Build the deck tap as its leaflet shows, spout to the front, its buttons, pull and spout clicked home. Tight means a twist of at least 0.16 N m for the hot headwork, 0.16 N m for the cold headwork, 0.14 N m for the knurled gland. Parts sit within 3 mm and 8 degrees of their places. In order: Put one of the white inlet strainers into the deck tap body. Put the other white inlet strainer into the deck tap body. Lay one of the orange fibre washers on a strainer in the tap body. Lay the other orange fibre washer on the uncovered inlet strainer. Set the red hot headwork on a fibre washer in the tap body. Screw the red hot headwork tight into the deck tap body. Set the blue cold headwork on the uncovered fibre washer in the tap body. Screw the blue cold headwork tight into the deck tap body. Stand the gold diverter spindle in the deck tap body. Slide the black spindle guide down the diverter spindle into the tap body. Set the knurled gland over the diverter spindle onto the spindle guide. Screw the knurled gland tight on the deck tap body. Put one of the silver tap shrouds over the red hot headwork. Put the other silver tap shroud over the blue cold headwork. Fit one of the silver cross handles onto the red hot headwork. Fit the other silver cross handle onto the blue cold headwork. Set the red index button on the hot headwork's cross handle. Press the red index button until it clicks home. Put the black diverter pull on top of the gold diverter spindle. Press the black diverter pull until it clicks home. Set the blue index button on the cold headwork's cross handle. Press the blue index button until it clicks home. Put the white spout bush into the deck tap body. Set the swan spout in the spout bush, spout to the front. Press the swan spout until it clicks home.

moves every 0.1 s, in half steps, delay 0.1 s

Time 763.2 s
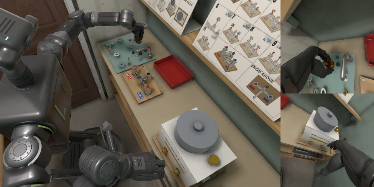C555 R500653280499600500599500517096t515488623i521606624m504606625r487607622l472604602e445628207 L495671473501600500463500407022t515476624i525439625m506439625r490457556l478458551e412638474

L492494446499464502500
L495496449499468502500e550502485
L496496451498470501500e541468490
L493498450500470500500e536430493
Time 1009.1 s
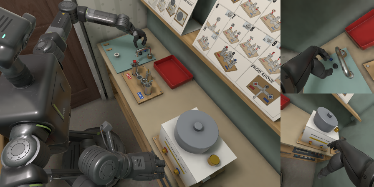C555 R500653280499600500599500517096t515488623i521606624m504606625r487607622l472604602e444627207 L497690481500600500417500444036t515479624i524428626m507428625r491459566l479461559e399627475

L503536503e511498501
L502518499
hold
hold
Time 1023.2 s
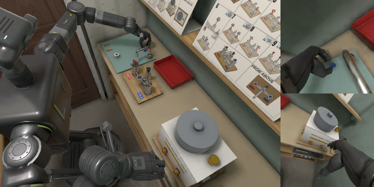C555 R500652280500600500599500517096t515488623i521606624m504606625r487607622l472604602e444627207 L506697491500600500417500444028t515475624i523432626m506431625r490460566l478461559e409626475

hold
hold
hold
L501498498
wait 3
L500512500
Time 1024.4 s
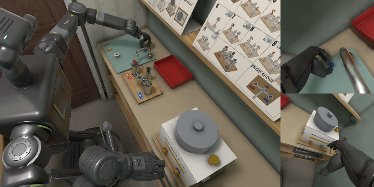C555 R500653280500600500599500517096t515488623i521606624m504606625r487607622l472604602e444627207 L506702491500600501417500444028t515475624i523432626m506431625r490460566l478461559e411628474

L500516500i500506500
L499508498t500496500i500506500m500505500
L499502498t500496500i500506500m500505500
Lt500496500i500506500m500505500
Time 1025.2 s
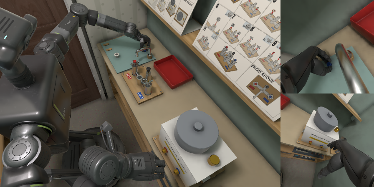C555 R500653280500600500599500517096t515488623i521606624m504606625r487607622l472604602e444627207 L506706491500600501417500444013t515470625i524442626m506440625r490460566l478461559e412629474

Lt501488496l501500497
Lt501490497i499506498m500505498r500500497
Lr500500497l500500498
Ll500500498
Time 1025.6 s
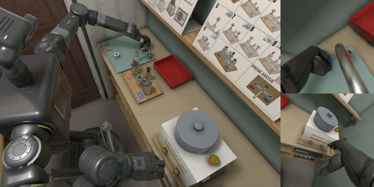C555 R500653280500600500599500517096t515488623i521606624m504606625r487607622l472604602e444627207 L506706491500600501417500444011t516467624i524441625m506439625r491460562l479461556e412629474

Lr500500497l500500498
hold
L500496500r499499497l500499498
L500490500
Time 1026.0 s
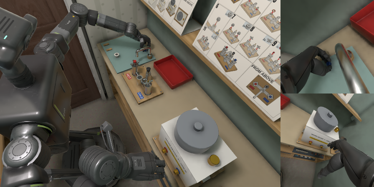C555 R500653280500600500599500517096t515488623i521606624m504606625r487607622l472604602e444627207 L506706491500600501417500444011t516467624i524442625m506439625r490460559l479460553e412629474

L499480498e498488501
L499466498r500499499l500499498
L500446494
L500426485
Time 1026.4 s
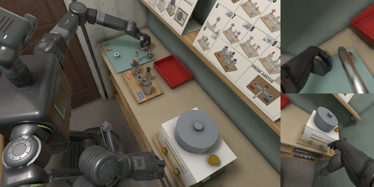C555 R500653280500600500599500517096t515488623i521606624m504606625r487607622l472604602e444627207 L506699490500600501418500443011t516467624i524442625m506439625r490459557l478459551e411626474

L501412468r500499499
L500410452
L500416437
L500422425498500501500
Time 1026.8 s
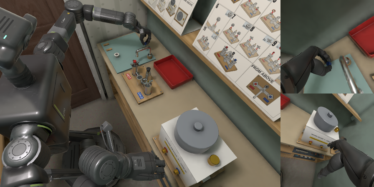C555 R500653280500600500599500517096t515488623i521606624m504606625r487607622l472604602e444627207 L506684483500600501418501443011t516467624i524442625m506439625r490458556l478459551e408624475

L502434416
Re499500498 L503444407e519476494
L502454403e527472492
L501460399
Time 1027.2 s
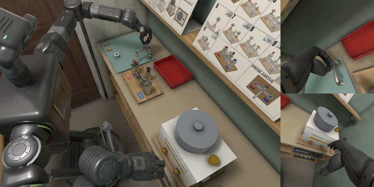C555 R500652280500600500599500517096t515488623i521606624m504606625r487607622l472604602e444627207 L507671466500600500418500443011t516467624i524442625m506439625r490458556l478459551e409621474

L500466398
L502472397
L502478395
L501484393
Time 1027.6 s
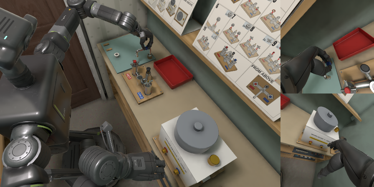C555 R500652280500600500599500517096t515488623i521606624m504606625r487607622l472604602e444627207 L507665445500600500418500443011t516467624i524442625m506439625r490458556l478459551e416616472

L501488393e564470470
L501492393500500500500e569470465
L501496393e571472460
L501504393e575476452
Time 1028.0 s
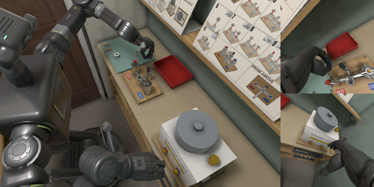C555 R500652280500600500599500517096t515488623i521606624m504606625r487607622l472604602e444627207 L508663423500600500418500443011t516467624i524442625m506439625r490458556l478459551e429611467

L502512397
L502518401
L501526412
L500532431
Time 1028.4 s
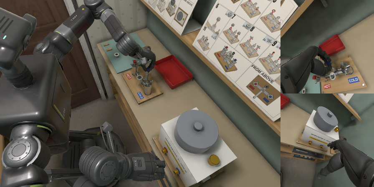C555 R500653280499600500599500517096t515488623i521606624m504606625r487607622l472604602e444627207 L508666402500600500418500443011t516467624i524442625m506439625r490458556l478459551e444607457

L499536456
L499532482e520506482
L497522497e507502494
Le502504499
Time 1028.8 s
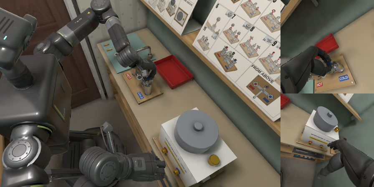C555 R500653280499600500599500517096t515488623i521606624m504606625r487607622l472604602e444627207 L508673394500600500418500443011t516467624i524442625m506439625r490458556l478459551e453609450

L499500502
hold
hold
hold
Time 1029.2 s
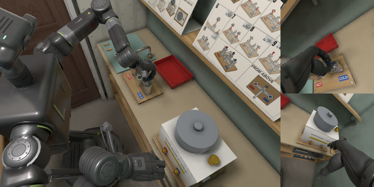C555 R500653280499600500599500517096t515488623i521606624m504606625r487607622l472604602e444627207 L508674394500600500418500443011t516467624i524442625m506439625r490458556l478459551e453610450

hold
L499498502
L497498505
hold
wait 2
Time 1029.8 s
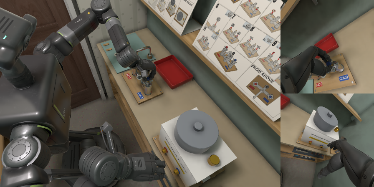C555 R500653280499600500599500517096t515488623i521606624m504606625r487607622l472604602e444627207 L508674395500600500418500443011t516467624i524442625m506439625r490458556l478459551e452610450

L498506501
L498510501
L498512501
L499508502
L499506502
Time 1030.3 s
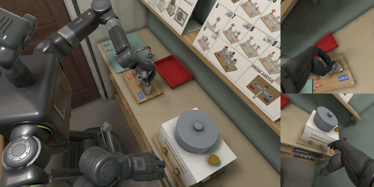C555 R500653280499600500599500517096t515488623i521606624m504606625r487607622l472604602e444627207 L508676395500600500418500443011t516467624i524442625m506439625r490458556l478459551e453611450

L499504502
hold
hold
hold
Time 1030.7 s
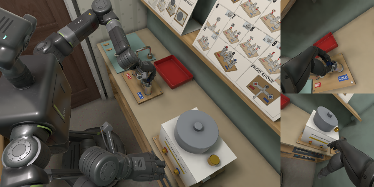C555 R500653280499600500599500517096t515488623i521606624m504606625r487607622l472604602e444627207 L508677395500600500418500443011t516467624i524442625m506439625r490458556l478459551e453611450

L498502501
L498506501t501493498i499505498r500499500
Lt500498499i500502499m500502499r500499500
L499502502500502500500t500501500i500499500m500499500r500501500
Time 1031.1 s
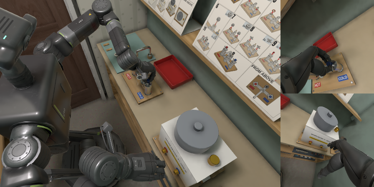C555 R500653280499600500599500517096t515488623i521606624m504606625r487607622l472604602e444627207 L508677395500600500418500443012t516467624i524442625m506439625r490457556l478459551e453612450

Lt500501500i500498500m500498500r500501500
Lt500501500i500498500m500498500
Lt500502500i500497500m500497500
Lt500503500i500497500m500497500
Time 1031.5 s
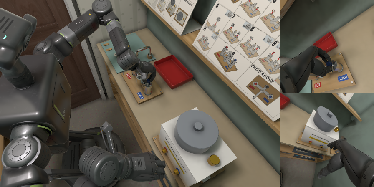C555 R500653280499600500599500517096t515488623i521606624m504606625r487607622l472604602e444627207 L508678395500600500417500444016t515469624i524439625m506437625r490458556l478459551e453612451

Lt500502500i500496500r500500501l500501501
Li500496500r500502503l501503503
Lt500501500r500501506l501502505
hold
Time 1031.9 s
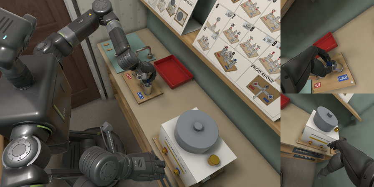C555 R500653280499600500599500517096t515488623i521606624m504606625r487607622l472604602e444627207 L508678395500600500417500444022t515471624i524435625m506435625r490459558l479461553e453612451

Lm500499500r500500503l500500502
Lr500500502l500499503
Lr500500502
L498492501r500500502l500500503
L499484502i499500500r500500502
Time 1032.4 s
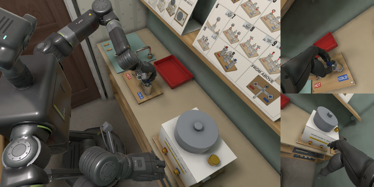C555 R500653280499600500599500517096t515488623i521606624m504606625r487607622l472604602e444627207 L508678395500600500417500444023t515472624i524434625m506434625r490459563l479460558e453612451

L499480502t500497500i499504500m500504500r500500502
L499480502
L498484501t500497500i500504500m500504500
Lt500497500i500504500m500505500
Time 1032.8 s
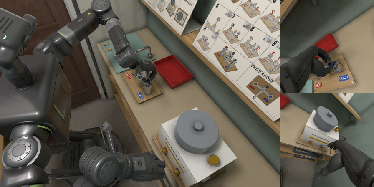C555 R500653280499600500599500517096t515488623i521606624m504606625r487607622l472604602e444627207 L508675395500600500417500444018t515470624i523437625m506437625r490459566l478461559e452611451

Li500504500
Lt500497500i500505500m500505500
Lt500497500i500505500m500505500
Lt500497500i500505500m500505500
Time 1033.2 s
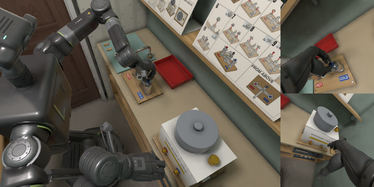C555 R500653280499600500599500517096t515488623i521606624m504606625r487607622l472604602e444627207 L508674395500600500417500444010t515467624i523442625m506442625r490459566l478461559e452610451

Lt499497500i500505500m500505500
Lt499497500i500505500m500504500
L501500502t500497501m500503500
L501504502t500497501
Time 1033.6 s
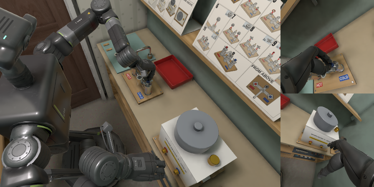C555 R500653280499600500599500517096t515488623i521606624m504606625r487607622l472604602e444627207 L508674395500600500417500444000t515463624i524448626m507449625r490459566l478461559e452610451

L499508502t500496500
L498512501t500497499i500501500m500501500
L498514501t501493498i499503499m499503499r500500499l501500499
L498516501t501489496i499506498m499504498r500500497l501500497e503500497
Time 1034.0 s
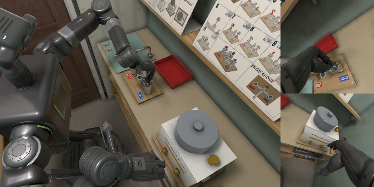C555 R500653280500600500599500517096t515488623i521606624m504606625r487607622l472604602e444627207 L509675395500600500417500444000t515460625i524449626m506450625r490459566l478461559e453611451

L496518501t501488495m500504498
L497518503t501492498m500503500r500500497l501500497
Lt501493498m500502500r500500497
L499518502l500499498
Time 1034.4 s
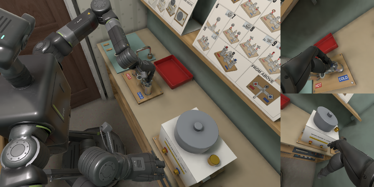C555 R499653280500600500599500517096t515488623i521606624m504606625r487607622l472604602e444626207 L508675395501600500417501444000t515459624i524451625m506452623r491460563l479461556e453611450

hold
Li499503499r499499499
hold
L497516503
L497502503
L494486508t501494498
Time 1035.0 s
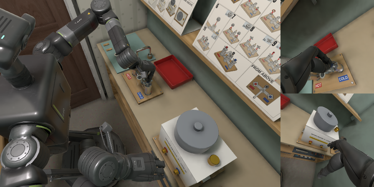C555 R500653280500600500599500517096t515488623i521606624m504606625r487607622l472604602e444626207 L508675395501600500417501444000t515459624i524452625m506452624r490459560l479460554e453611450

L480474531t500501499i500494501m500494501r500500501l500500501
L463470557t500514501i501483502m501484502r500501503l500500503
L446478579t500522500i501474500m501474501r500502504l500500503
L441488589t500521500i500479499m500481500l500500503e405508566
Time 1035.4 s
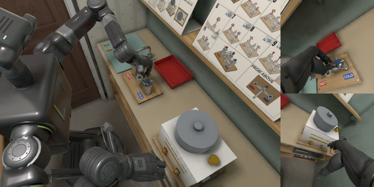C555 R500653280499600500599500517096t515488623i521606624m504606625r487607622l472604602e444626207 L504671402500600500417500444011t515467625i524442627m507441626r490460562l478460556e447610456

L442496591i499486498m499487499r500500502e398514562
L441500589t500505500e391520556
L443502588m500497500r500499501l500501501
L441506589i500499500r500499501
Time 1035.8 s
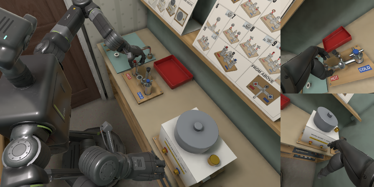C555 R500652280500600500599500517096t515488623i521606624m504606625r487607622l472604602e444627207 L490671422500600500417500444045t515483624i524423625m506423625r490460565l478460559e420614471

L441508589
L441510589
L443512588l501500500
L445514588
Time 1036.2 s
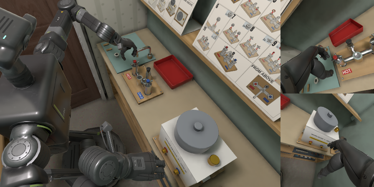C555 R500652280500600500599500517096t515488623i521606624m504606625r487607622l472604602e444627207 L478673440500600500417500444046t515484624i524423625m506423625r490460566l478461559e394625475

L445518588
L444522586500498500500
L444526586e397548470
L448530583e410544466
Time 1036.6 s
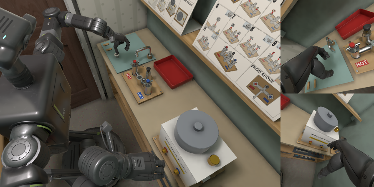C555 R500652280500600500599500517096t515488623i521606624m504606625r487607622l472604602e444627207 L468676456500600499417500444046t515484624i524423625m506423625r490460566l479461559e376632473

L451538580e424540464
L455546572e433528466
L463552557e452516473
L474550539e467510481
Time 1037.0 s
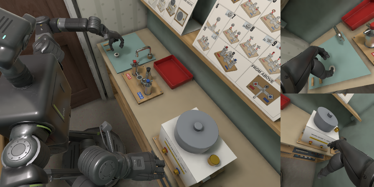C555 R499652280500600500599500517096t515488623i521606624m504606625r487607622l472604602e444627207 L457685471500600499417500443046t515484624i524423625m506423625r490460566l479461559e360640466

L488542522
L495532510
L501518502
hold
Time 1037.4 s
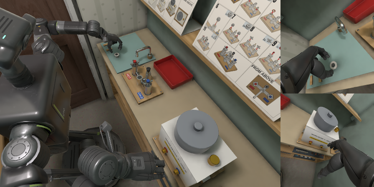C555 R499652280500600500599500517096t515488623i521606624m504606625r487607622l472604602e444627207 L454693476500600500417500444046t515484624i524423625m506423625r490460566l479461559e355641463

hold
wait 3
L506498498
hold
hold
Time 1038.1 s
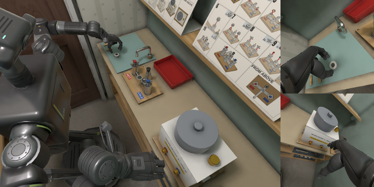C555 R499652280500600500599500517096t515488623i521606624m504606625r487607622l472604602e444627207 L455693476500600500418500443046t515484624i524423625m506423625r490460566l479461559e355641463

L502500499
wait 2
L502514499
L502528499
L502536499
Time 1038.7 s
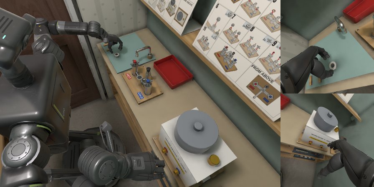C555 R499652280500600500599500517096t515488623i521606624m504606625r487607622l472604602e444627207 L455694476500600500418500443046t515484624i524423625m506423625r490460566l479461559e356641464

L500534500t500497500i500502500m500503500
L500528500t500495500i500504500m500505500e502508499
L502518499t500495500i500504500m500505500e502508499
Lt500495500i500504500m500505500
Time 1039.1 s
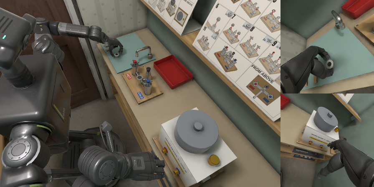C555 R499652280500600500599500517096t515488623i521606624m504606625r487607622l472604602e444627207 L455701475500600500417500444041t515481625i524425625m506426625r490460566l479461559e356641464

Lt500496500i500504500m500505500
Lt500496500i500504500m500505500
Lt500501500i500504500m501500500
Li500504501m500499500
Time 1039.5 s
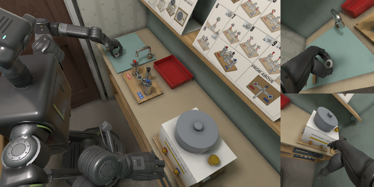C555 R499652280500600500599500517096t515488623i521606624m504606625r487607622l472604602e444627207 L455702476500600500418500443032t515477625i524430625m506431626r490460566l479461559e357641464

Lt500497499i500499500m500502499
Lt501490498i500501499m499504499r500500499
L500500500t501487498i499502499m500506499r500500497l500500497
Lt501490498i499504499l501500497
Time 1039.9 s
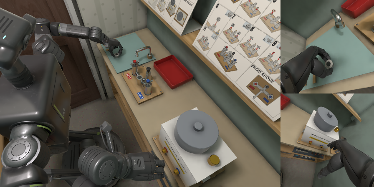C555 R499652280500600500599500517096t515488623i521606624m504606625r487607622l472604602e444627207 L455702475500600500417500443031t515477624i524431625m506431625r490460566l479461559e357641464

Lt500491498m500506498r500500497
Li500505499r500500497l501499498
Lm500507498l500500498
Lr500500497l500500498
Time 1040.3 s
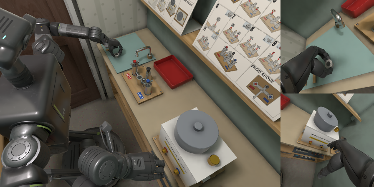C555 R499652280500600500599500517096t515488623i521606624m504606625r487607622l472604602e444627207 L455702476500600500417500443029t515476624i524431625m506431625r490460561l479460555e356641464

Lt500490498l500500498
Lt500489498r500499497l500499498
L502494499l500499498
L502488499t501489498i499504499r500499498l500499498
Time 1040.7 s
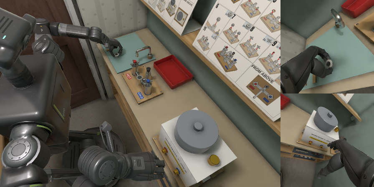C555 R499652280500600500599500517096t515488623i521606624m504606625r487607622l472604602e444627207 L455702476500600500418500443029t515476624i524432625m507431626r490459558l479460553e356641464

L502474499500498500500r500499498
L503456497501496502500t501488497m499507497l500499499
L510432491501494502500r499499499
L515414481500490500500r499498499e517498509
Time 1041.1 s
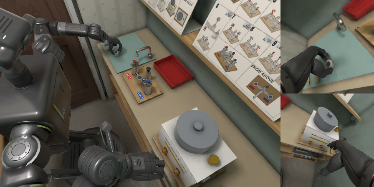C555 R499652280500600500599500517096t515488623i521606624m504606625r487607622l472604602e444627207 L455696475500600500419500442029t515476624i524432625m506431625r490458556l478458551e356641464

L525406465500486500500t501487497i499505499m500507498e533494519
L533410450500482500500e555484529
L544420437501480502500e585464539
L551434426501478502500e603452542
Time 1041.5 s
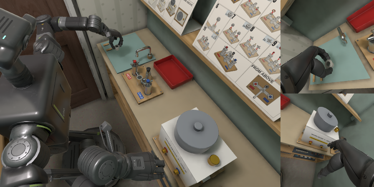C555 R499652280500600500599500517096t515488623i521606624m504606625r487607622l472604602e444627207 L461675466501600500427500432029t515475624i523432625m506431625r490457556l478458551e367637470

L557446418501478502500
L558458414500476500500
L560468409500476500500
L562478408500476500500e651424496
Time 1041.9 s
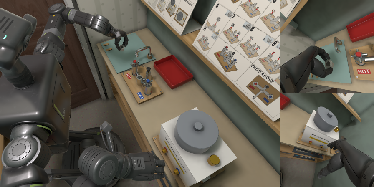C555 R500652280500600500599500517096t515488623i521606624m504606625r487607622l472604602e444627207 L471667451501600500437501422029t515475624i523432625m506431625r490457556l478458551e386628475

L562490406499478502500
L562498406498478501500
L562510406500480500500
L560520409500482500500
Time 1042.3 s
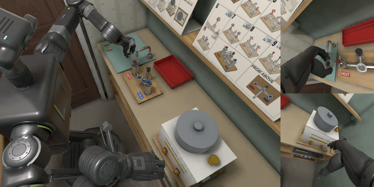C555 R500653280500600500599500517096t515488623i521606624m504606625r487607622l472604602e444627207 L484665432500600500450500413029t515475624i523432625m506431625r490457556l478458551e417614472

L556536414500484500500e621488438
L548550425498486499500e602502438
L534560446e573512453
L521560466e545520470
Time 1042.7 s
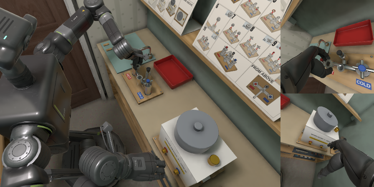C555 R500653280500600500599500517096t515488623i521606624m504606625r487607622l472604602e444627207 L495674415500600500460500408029t515475624i523432625m506431625r490457556l478458551e442611459

L509548487500500500500e526526484
L501534498e511518495
L499518502
hold
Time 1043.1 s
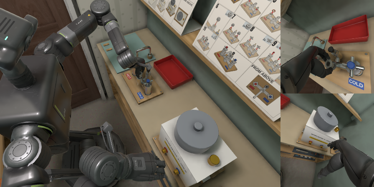C555 R500652280500600500599500517096t515488623i521606624m504606625r487607622l472604602e444627207 L497683412500600500460500408029t515475624i523432625m506431625r490457556l478458551e449615455

L498502501
hold
Lt500488498
hold
hold
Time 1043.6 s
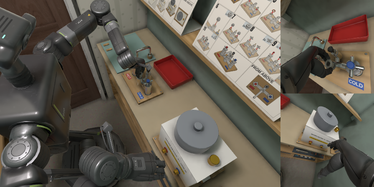C555 R500653280499600500599501517096t515488623i521606624m504606625r487607622l472604602e444626207 L497684412500600500460500408029t515475624i523432625m506431625r490457556l478458551e449615455

L495498504
hold
hold
hold
